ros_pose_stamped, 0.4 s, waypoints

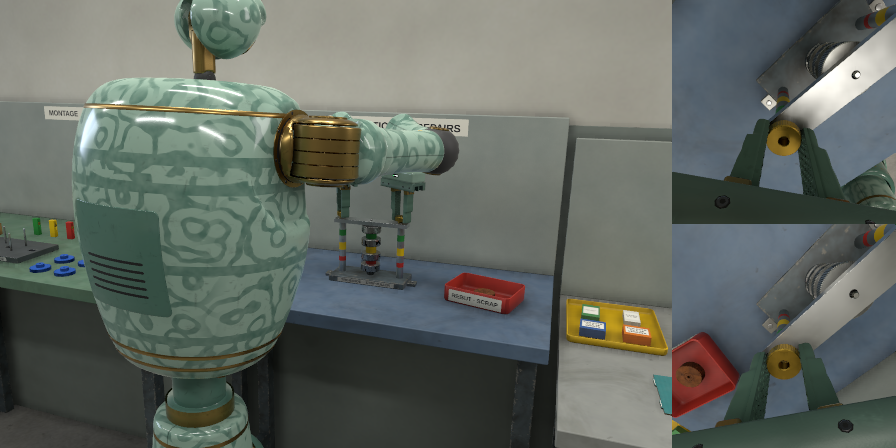R 595 -139 1027, 0 0 -100, 37 93 0, 28. L 571 15 1028, 0 -1 -100, -71 -70 1, 28. Base. Camera -737 -712 1372, 84 48 -25, 50 -87 1
right_pose: {position: {x: 0.5954, y: -0.1389, z: 1.0273}, orientation: {x: 0.190, y: 0.982, z: 0.000, w: 0.001}}
right_gripper: {position: 0.0281}
left_pose: {position: {x: 0.5712, y: 0.0145, z: 1.0276}, orientation: {x: 0.922, y: -0.388, z: 0.005, w: 0.005}}
left_gripper: {position: 0.0280}
base: {forward: 0.0000, left: 0.0000, turn_left: 0.000}

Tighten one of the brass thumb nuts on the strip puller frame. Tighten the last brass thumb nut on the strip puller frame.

right_pose: {position: {x: 0.5948, y: -0.1386, z: 1.0266}, orientation: {x: -0.065, y: 0.998, z: 0.001, w: 0.000}}
right_gripper: {position: 0.0451}
left_pose: {position: {x: 0.5714, y: 0.0155, z: 1.0280}, orientation: {x: 0.990, y: -0.144, z: 0.004, w: 0.005}}
left_gripper: {position: 0.0442}
base: {forward: 0.0000, left: 0.0001, turn_left: 0.000}
